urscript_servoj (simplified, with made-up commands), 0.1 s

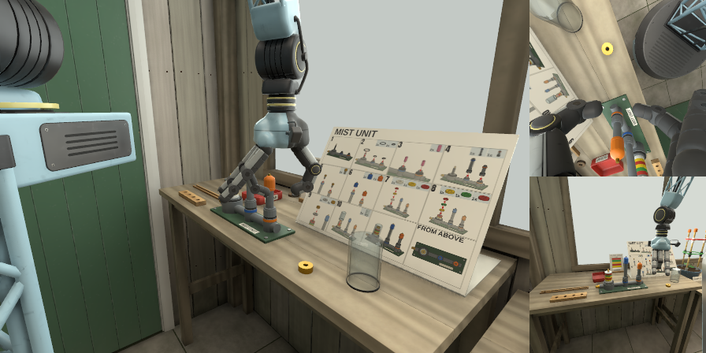R joints 70 30 26 136 -36 21 -130, 361 -324 135, 0 1 -100, -45 89 1, 46, tips 0 -36 158, 30 123 159, 0 33 160, -30 122 159. Torso joints 544. Camera -216 -461 312, 93 28 -23, 28 -96 -1
servoj([1.2305, 0.5284, 0.4520, 2.3671, -0.6289, 0.3636, -2.2729])
rq_move(178)
set_thumb([0.000, -0.036, 0.158])
set_index([0.030, 0.123, 0.159])
set_middle([0.000, 0.033, 0.160])
set_ring([-0.030, 0.122, 0.159])
set_torso([0.544])

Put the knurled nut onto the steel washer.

servoj([1.2398, 0.6039, 0.3549, 2.3583, -0.7567, 0.2853, -2.3286])
set_index([0.030, 0.126, 0.156])
set_ring([-0.030, 0.125, 0.156])
